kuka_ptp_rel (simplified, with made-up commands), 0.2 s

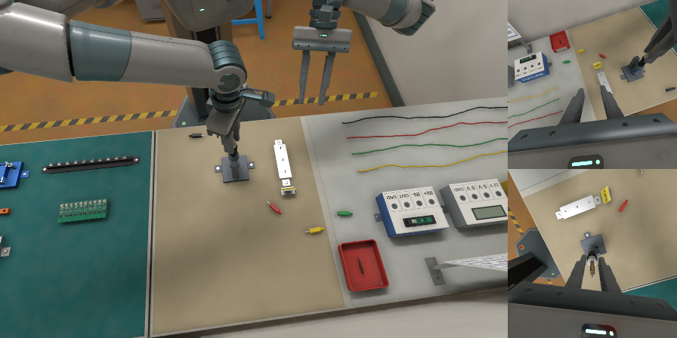R joints -62 143 59 121 -78 68 37, 508 -176 150, 0 0 -100, 64 -77 1, 30. L joints 71 31 -59 138 -119 100 58, 525 53 208, 48 -32 -82, -56 -83 0, 40. Torso joints 615. Base. Camera 856 -319 777, -36 22 -90, 50 87 1

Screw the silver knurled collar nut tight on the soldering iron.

R: PTP_REL {A1 -0.42, A2 0.04, A3 0.49, A4 -0.42, A5 0.33, A6 0.55, A7 -22.14}
